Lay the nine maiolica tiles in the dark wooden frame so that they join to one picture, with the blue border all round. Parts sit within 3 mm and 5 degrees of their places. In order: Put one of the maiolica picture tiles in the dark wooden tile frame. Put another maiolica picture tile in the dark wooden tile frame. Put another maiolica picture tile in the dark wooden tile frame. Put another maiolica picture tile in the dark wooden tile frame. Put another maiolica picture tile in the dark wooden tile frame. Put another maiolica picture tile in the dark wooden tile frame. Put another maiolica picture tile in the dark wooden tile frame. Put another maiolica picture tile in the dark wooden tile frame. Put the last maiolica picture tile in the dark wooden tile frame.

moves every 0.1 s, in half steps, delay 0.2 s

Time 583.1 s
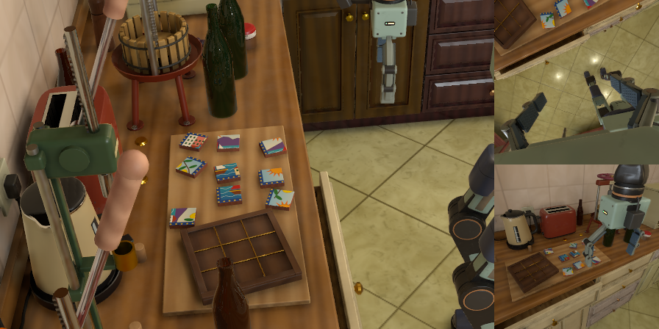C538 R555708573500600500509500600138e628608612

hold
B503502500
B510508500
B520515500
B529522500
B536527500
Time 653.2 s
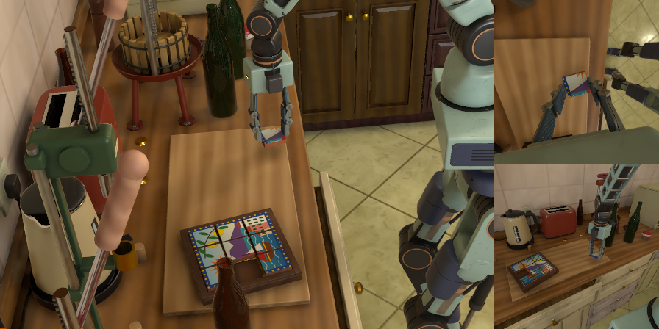C538 R498755604499600500595500532051e555621591

R485496400503456499500
R483500399502456501500
R485500400500454500500
R485500400500456500500
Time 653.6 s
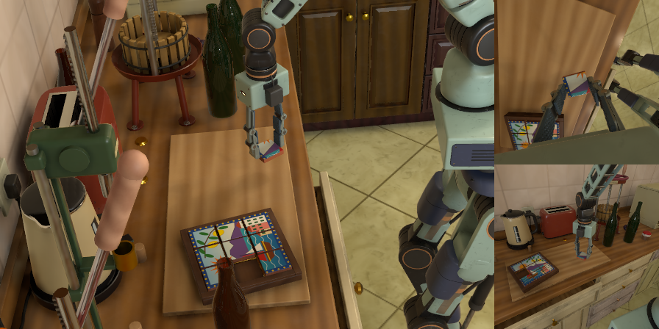C538 R495752584500600503580498560051e558620584

R484500402502456501500
R485500400503454499500
R487500401503456499500
R485498400502456501500
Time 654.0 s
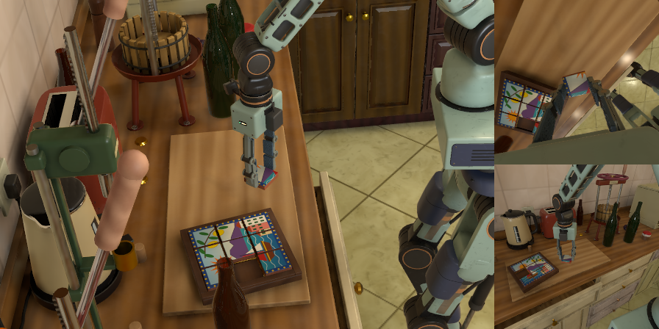C538 R491752562499600504555497584051e556623576

R484498402503456499500
R485500400501456498500
R484500402501456498500
R484498402503456499500
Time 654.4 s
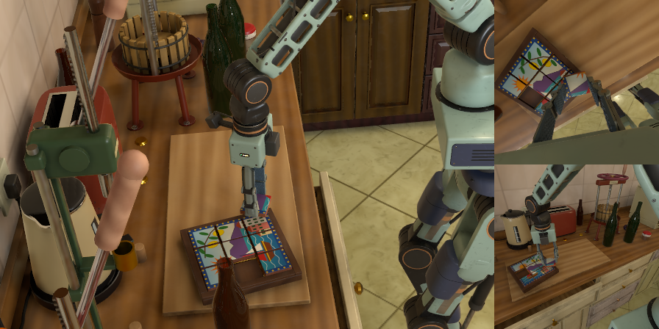C538 R488752539499600506523494597051e553628567

R484500402503456499500
R486506403503456499500
R487514424501466498500
R490520446500476500500
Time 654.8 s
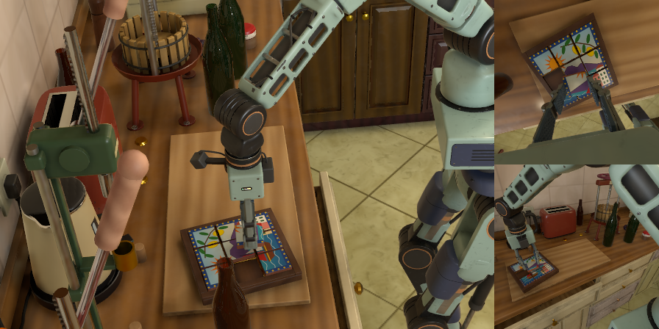C538 R485752518499600508489492599051e548637558

R496520469500486500500
R499516485
R499508497
R499502502498500499500
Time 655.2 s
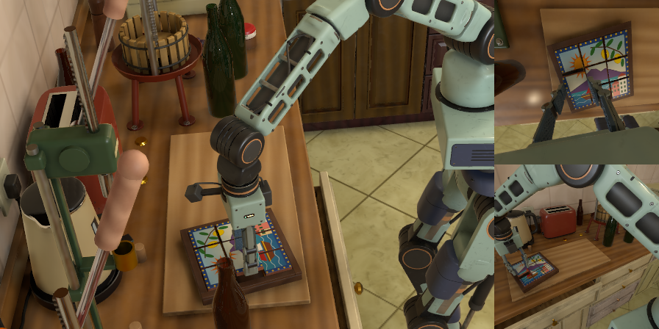C538 R483756507498600509473491596051e545646551

R499498502
R500498500500500500500
R500500500
R499506502
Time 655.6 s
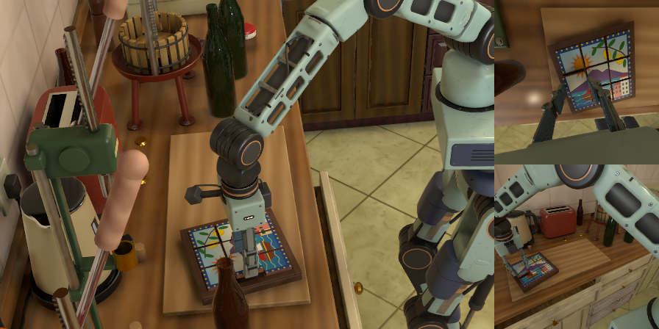C538 R483757507498600508472492596051e544646551

R499512502
R499516502
R499516502
R500514500
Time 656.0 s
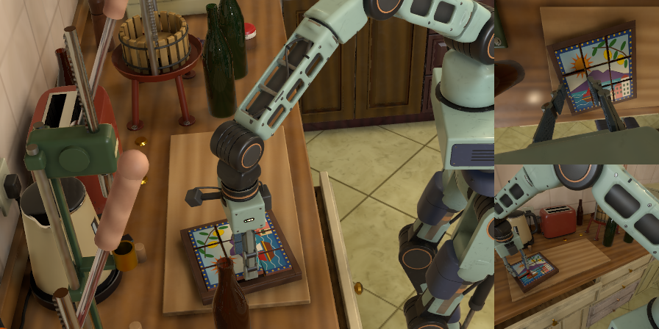C538 R483759507498600508472492596051e544647551

R500510500
hold
hold
R500502500500500500510
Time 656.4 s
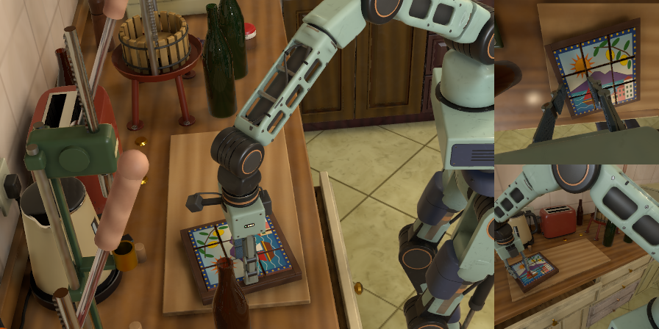C538 R483762507498600508472491596051e543648550

R500502500500500500508
R500500500
hold
hold
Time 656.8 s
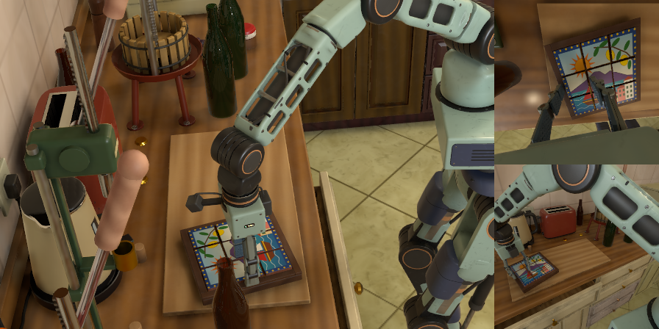C538 R483762507498600508473492596060e543648550

hold
R500478500
R502454501500500500540
R509428505500500500540
R519412513500500500540
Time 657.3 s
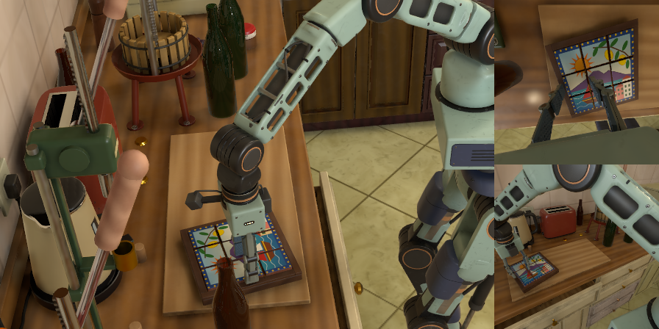C538 R483759507498600508472492596060e544648551

R529406520500500500540
R536410525500500500540
R538424525503500499538
R535442522
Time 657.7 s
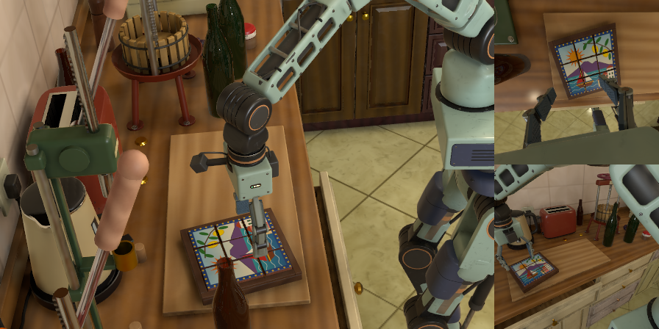C538 R488740510497600508473492596107e550636556

R523466514501500498500
R512482508
R503494503
hold
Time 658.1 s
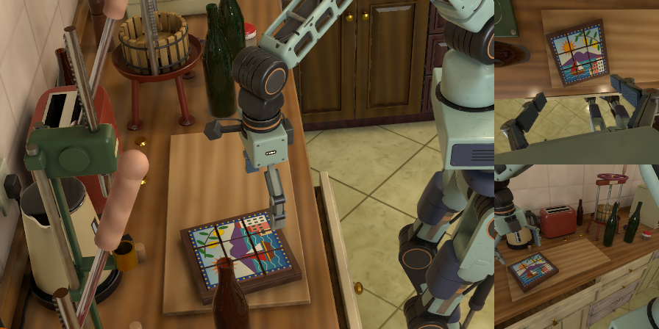C538 R494728514498600508472492596138e558627562

hold
hold
hold
hold
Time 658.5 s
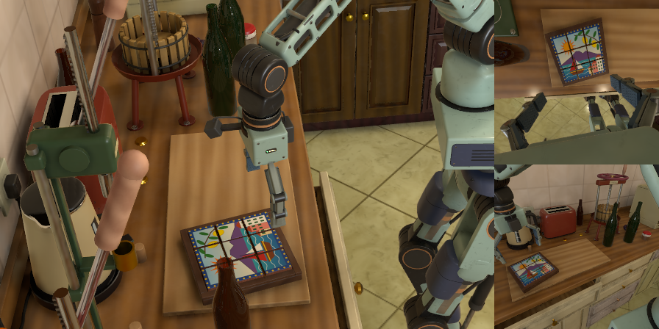C538 R494728515498600508472491596138e558627562

hold
hold
hold
hold
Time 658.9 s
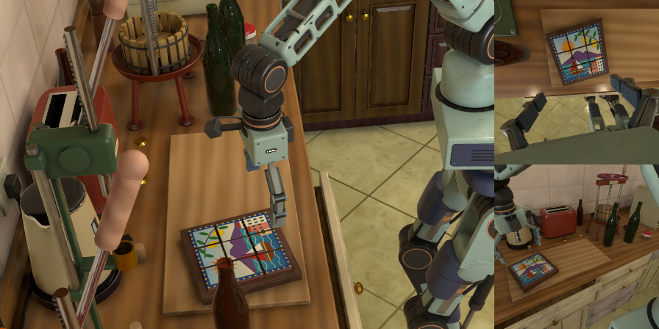C538 R494728515498600508472491596138e558627562

hold
